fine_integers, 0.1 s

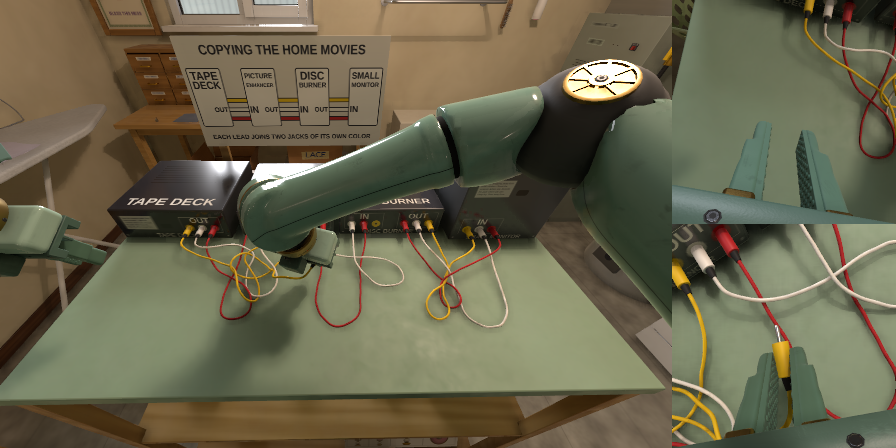R 503 42 79, 43 -15 -89, -33 -94 0, 11. L 426 366 173, 44 0 -90, 0 -100 0, 22. Base. Head 0 41. Camera 178 1 454, 75 0 -66, 0 -100 0
50312,4179,7854,29388,-5037,7047,1129,42558,36627,17253,30574,-60,7065,2163,0,0,0,-3,7218

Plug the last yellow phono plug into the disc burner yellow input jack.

53342,145,8802,29832,-3517,7145,33,42590,36566,17261,30589,-63,7058,2163,10,-1,-1,-11,7215
